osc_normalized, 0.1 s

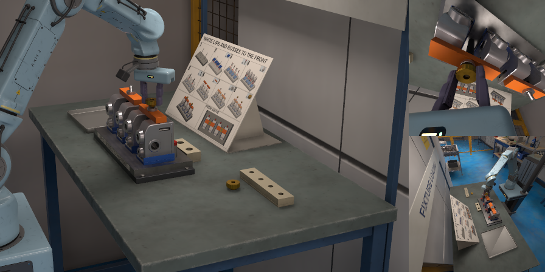R 534 260 187, 0 0 -100, -67 74 0, 33. Base. Camera -62 -1403 707, 40 86 -33, 91 -42 0

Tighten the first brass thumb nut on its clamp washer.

[0.021, 0.010, 0.000, -0.012, 0.004, -0.346, 0.96, 0.000, 0.000, 0.000]
